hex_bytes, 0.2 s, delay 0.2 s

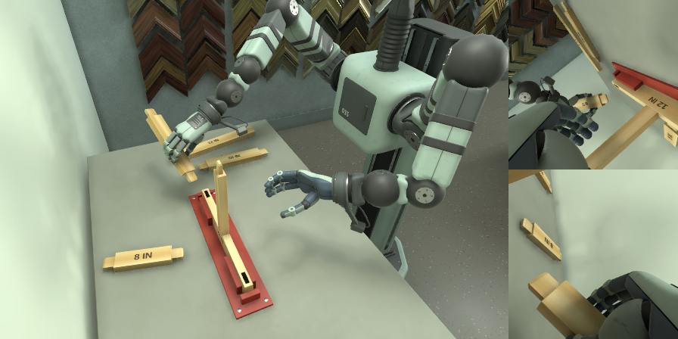R -181 506 674, -50 87 -5, -48 -33 -82, 34, tips 13 15 105, 17 62 105, 3 62 105, -11 62 102. L 55 485 490, -89 27 -37, 37 -4 -93, 57, tips 12 -4 104, 17 -74 105, 4 -74 105, -10 -74 102. Base. Camera 637, 1 63 78, 100 -1 0

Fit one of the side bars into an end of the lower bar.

88B8127787356F76C3C138008008008008008008008008008008008008008008008008008004B7800800800800800800800800800800800800800800800
